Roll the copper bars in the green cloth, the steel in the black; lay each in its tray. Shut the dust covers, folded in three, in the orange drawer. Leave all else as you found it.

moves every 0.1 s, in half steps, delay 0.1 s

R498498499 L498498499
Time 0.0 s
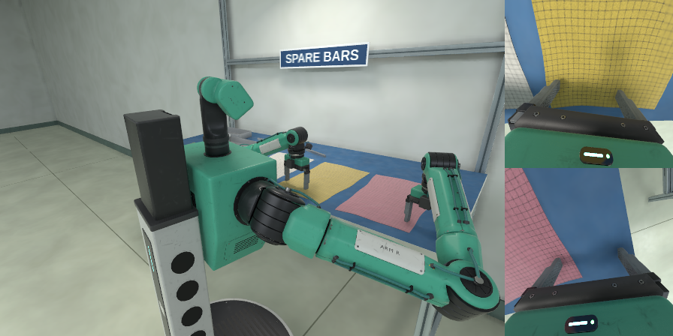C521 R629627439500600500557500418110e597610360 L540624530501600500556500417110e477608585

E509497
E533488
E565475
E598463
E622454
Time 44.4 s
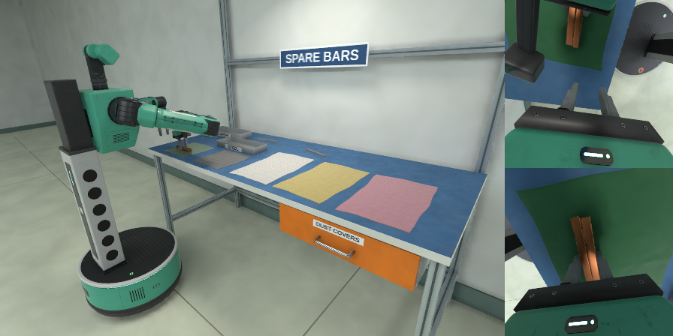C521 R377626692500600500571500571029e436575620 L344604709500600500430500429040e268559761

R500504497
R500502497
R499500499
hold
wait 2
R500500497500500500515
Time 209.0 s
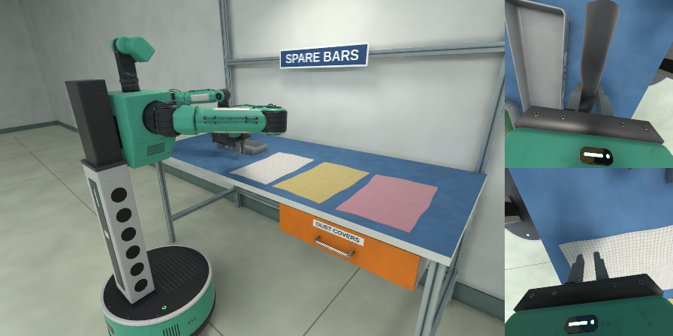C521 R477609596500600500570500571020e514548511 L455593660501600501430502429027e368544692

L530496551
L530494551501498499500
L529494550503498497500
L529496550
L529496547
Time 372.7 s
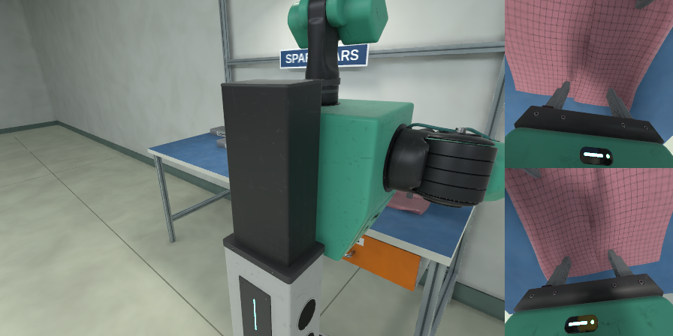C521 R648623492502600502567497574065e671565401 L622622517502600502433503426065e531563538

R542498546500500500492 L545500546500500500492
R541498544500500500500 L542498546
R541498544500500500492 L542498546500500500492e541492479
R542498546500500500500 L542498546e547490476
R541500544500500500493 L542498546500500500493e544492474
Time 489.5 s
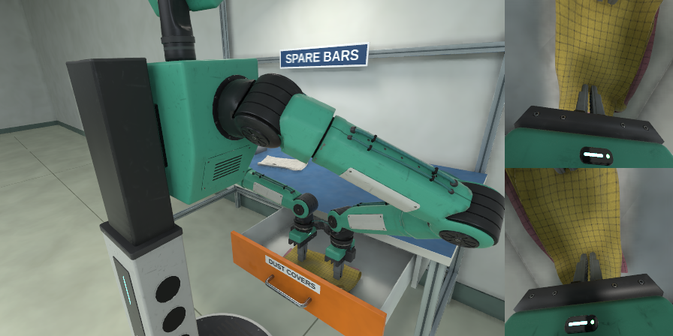C521 R559666432497600497569504572012e589564358 L534666456497600497431496428012e464593513

R492500493 L492502493
R492500493500500500507 L490500494500500500508
R491500492 L490502494
R493500492498500501508 L492502493500500500507
R493500492 L492500493
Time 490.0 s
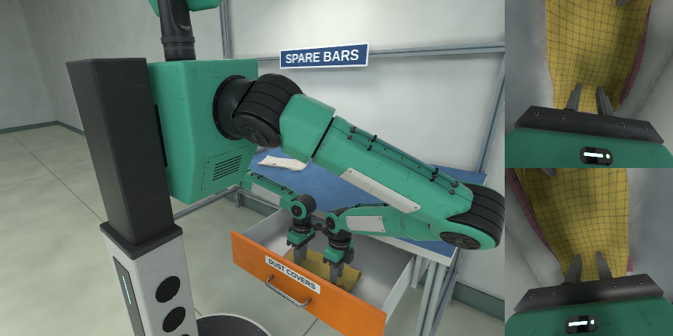C521 R557666430498600497569504573035e588564357 L532666454497600497431496428035e463594513

R492500493500500500508 L491502496498500501508
R491502492 L490502494
R491500492500500500508 L492500493500500500509
R491500492 L492500493
R493502492498500501509 L491502496500500500508
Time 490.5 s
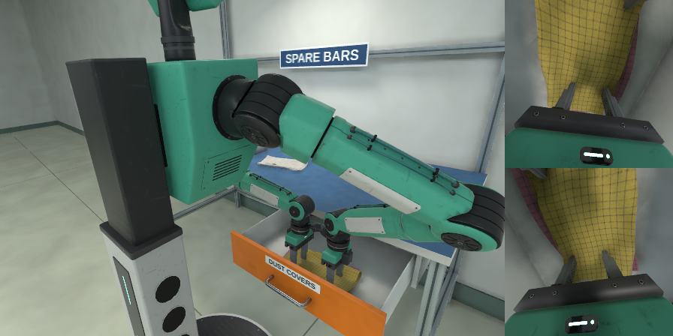C521 R555666428498600497569503572051e588564356 L531666452497600497431496428052e462594512

R493500492 L491502496
R493500492500500500508 L491502496500500500508
R491500492 L490500494
R491502492498500501508 L490502494498500501508
R492500493 L492502493
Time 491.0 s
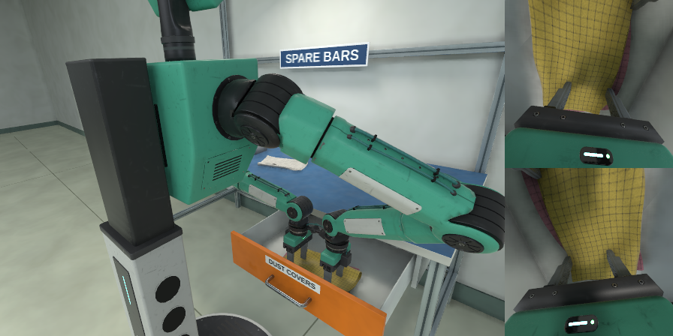C521 R553666427498600497569503573076e588564355 L529666451498600497431496428076e462595512

R492500493500500500508 L493502495500500500508
L494502497
L495502499
R496500498498500501500 L496502500499500503500
hold
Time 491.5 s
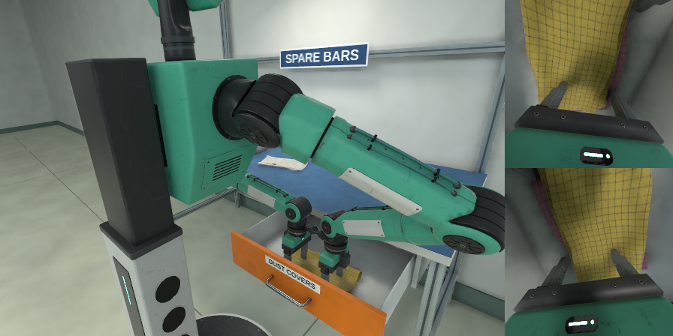C521 R553666426498600498569503572084e587564354 L528666450498600497431497428084e461595512

hold
R497492499 L496494500
R497484499 L496484500
R500474500 L498474501
R501466502 L499468503
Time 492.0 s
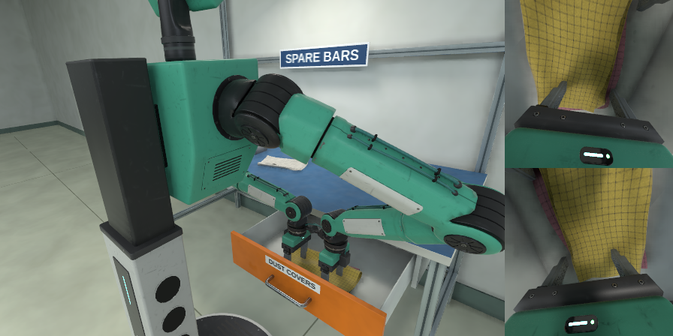C521 R552664425498600497569504572084e588562353 L528664450497600497431496428084e462595513

R503464505 L504466507
R509466511 L510466513
R512470516 L514468515
R514474515 L514474515
R511480515 L512480514
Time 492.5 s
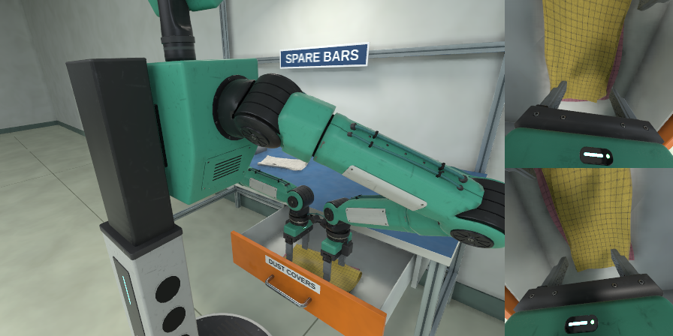C521 R555655428498600497569504572084e590559353 L531655453497600497431496428084e464592516

R508484509 L509484511
R503490505
hold
R498498501 L497498499
hold
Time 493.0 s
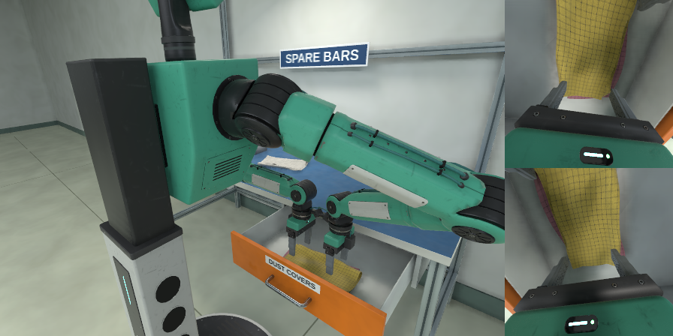C521 R557653430497600497569504572084e590558354 L532652454497600497431496428084e464591516

R498496501 L498496501
R501484502 L501484502
R503468505502500499492 L503468505501500497492
R507452508 L505452509
R509440511501500497494 L506442510503500498494
R510432513 L509434511503500498500
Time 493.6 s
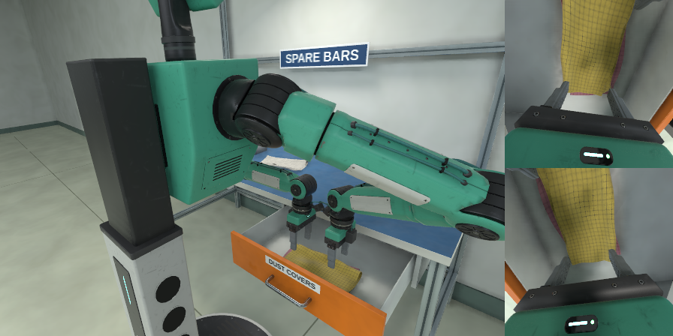C521 R558645431498600498569503573070e591554352 L534644456498600498431497428070e466588519

R510430513503500498494 L510430510502500496494
R511430515 L511428512
R511428515502498499496 L510430513502498499496e521468516
R514428515500496500500 L511430515502496499500
R515430517500494500496 L515430517500494500496
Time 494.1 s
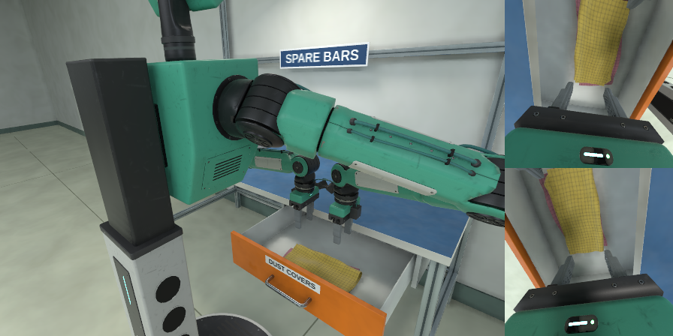C521 R562625435500600500568500573060e594546351 L537625459500600500432500427060e471580523

R518432522501492497500e513474511 L519432521500492500500e523464516
R522436526501492497500 L523436528502492499500e529444527
R526444529500494500500 L525444532502494499500e526446524
R526452529500494500496 L527452531502494499496e518460515
R522462526502494499500 L523462524502494499500e516460516
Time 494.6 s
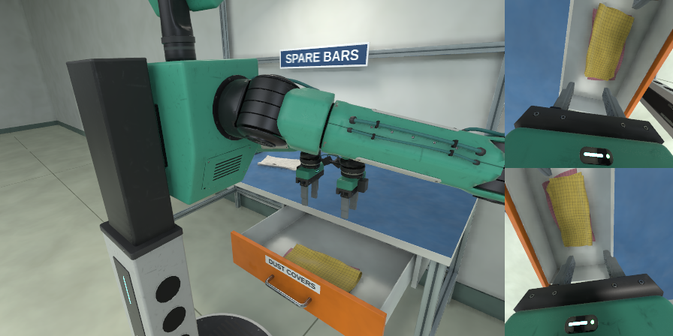C521 R569608442500600501563499578052e596541354 L543608466501600501437501422052e477568529

R517470520 L515470517e516454519
R508482509 L506484510500498500500e510470513
hold
hold
hold
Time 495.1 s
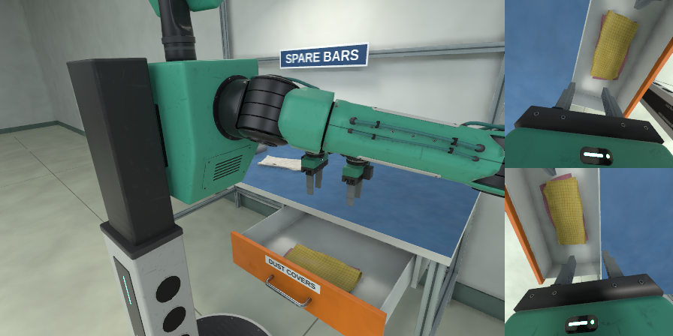C521 R572603446501600501562499579052e597540356 L547603469501600501439501421052e479562531

hold
L498498501
hold
R497500499
hold
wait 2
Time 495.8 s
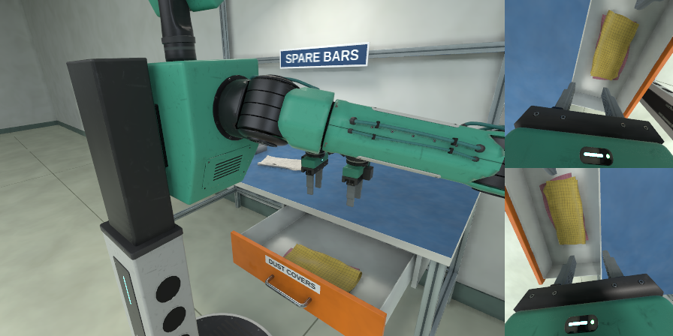C521 R572604446501600501562499579052e597540356 L547603470501600501439501421052e479562531

B502503500
B507512500
B515524500
L495500507499500498500 B522535500
B527543500
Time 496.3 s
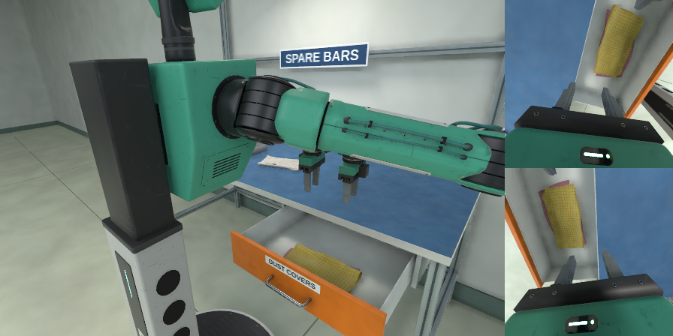C521 R569604456501600502562498579052e594540367 L544603480501600501439502421052e476562543

B529548500
B530548500
B528545500
B523538500
B517528500
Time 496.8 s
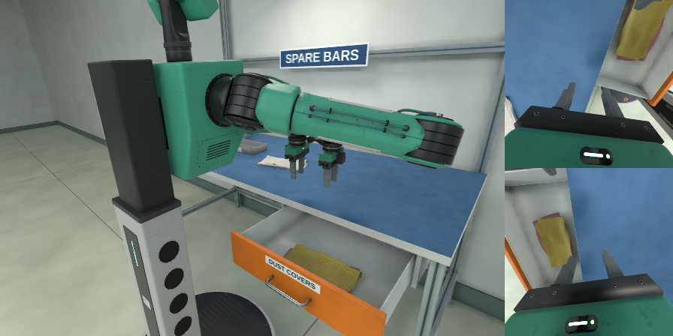C521 R562604485501600501562499579052e587540395 L536604509502600501439502421052e469562570

B510516501
hold
hold
hold
hold
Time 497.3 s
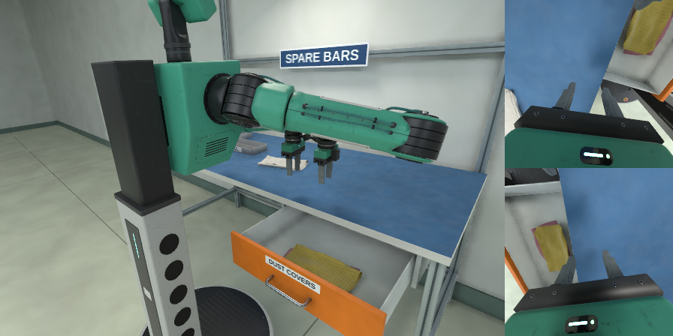C521 R561604489501600501561498579052e586539399 L535603513502600501439502421052e467562575

hold
hold
hold
hold
R494500517 L494500517
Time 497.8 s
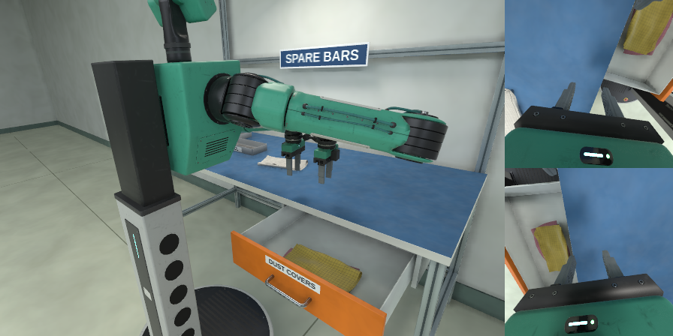C521 R560604489501600501561499579052e586540400 L535603513502600501439502421052e467562575

R491502540500498500500 L487504538500498500500
R487504558500496500500 L484506553500496500500
R486506568500496500500 L483506563500496500500
R485506574502496499500 L481506567500496500500
R484506576501496497500 L480508569500496500500
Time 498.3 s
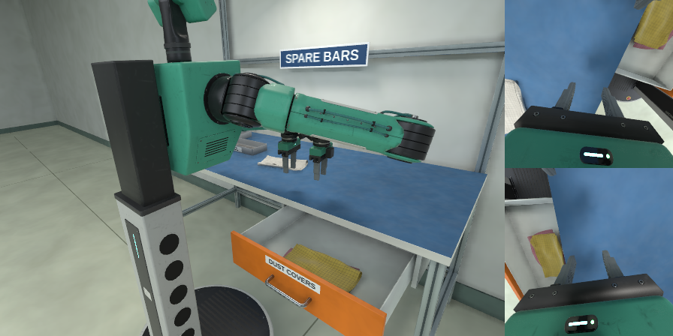C521 R558605505500600501559499581052e588545416 L531605528501600501441502419052e458562584

R484506576501496497500 L481508571502496499500
R485506578502494499500 L479508572502496499500
R485508578 L479508572500494500500
R484508576500496500500 L481508571
R484506576502496499500e490506578 L481506571500496500500
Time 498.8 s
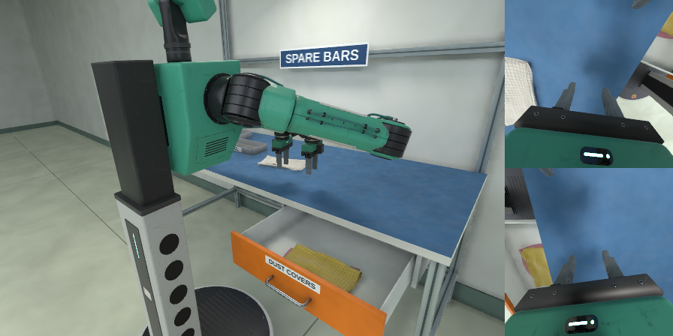C521 R554608527501600501556498583052e586551439 L526608548501600502445502417052e445561593

R485506578502496499500 L479506572502494499500
R485506578502494499500 L479508572
R484508576502494499500 L481510571500496500500
R484506576502496499500 L481508571500494500500
R486506575502496499500 L481506571
